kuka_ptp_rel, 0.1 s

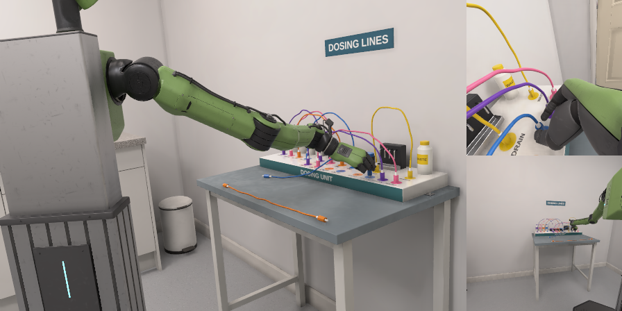R joints 12 57 52 -66 146, 372 -805 880, 45 -57 -69, -80 -60 -2, 9, tips 15 31 124, 16 64 125, 7 45 64, -10 43 58. Torso joints 696. Base. Camera -947 -472 1220, 98 9 -19, 7 -99 -9

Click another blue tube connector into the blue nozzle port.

PTP_REL {A1 0.06, A2 -0.03, A3 -0.05, A4 0.02, A5 -0.05}
GRIP(10.9)
SET_middle({middle_x 0.0, middle_y -0.3, middle_z 3.3})
SET_ring({ring_x 0.0, ring_y 0.5, ring_z 1.2})
